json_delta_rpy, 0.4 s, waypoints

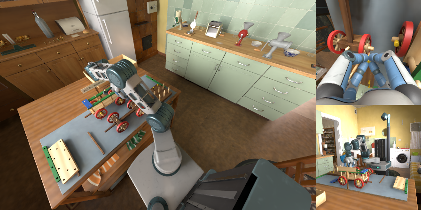R 558 -63 904, -29 -24 -93, 80 -59 -10, 7, tips 0 -12 157, 13 0 157, 0 13 157, -13 0 157. Base. Camera -2 114 1490, 47 -40 -79, -65 -76 0

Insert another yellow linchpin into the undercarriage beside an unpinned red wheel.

{"arm": {"position": {"x": -4.2, "y": -0.2, "z": -11.6}, "rotation": {"roll": -0.6, "pitch": -1.5, "yaw": 0.0}, "grip": 0.00, "thumb": {"thumb_x": 0.0, "thumb_y": 7.3, "thumb_z": -3.7}, "index": {"index_x": -12.1, "index_y": 0.0, "index_z": -6.7}, "middle": {"middle_x": 0.0, "middle_y": -10.8, "middle_z": -5.4}, "ring": {"ring_x": 11.4, "ring_y": 0.0, "ring_z": -5.7}}}
